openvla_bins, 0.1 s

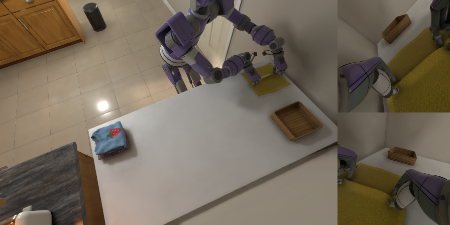R 635 -226 1211, 45 33 83, 35 79 -50, 6, tips 16 32 124, 16 62 125, 6 43 74, -10 40 66. L 791 -286 1226, 24 42 87, -36 -80 49, 5, tips 15 -33 123, 16 -61 125, 7 -43 74, -10 -40 65. Base. Camera 1833, -9 -47 -88

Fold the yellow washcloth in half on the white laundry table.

128 128 128 128 128 128 0 129 136 126 129 121 125 128 128 127 128 128 126 128 128 128 128 128 128 0 129 121 124 130 135 124 128 128 128 128 128 128 128 128 128
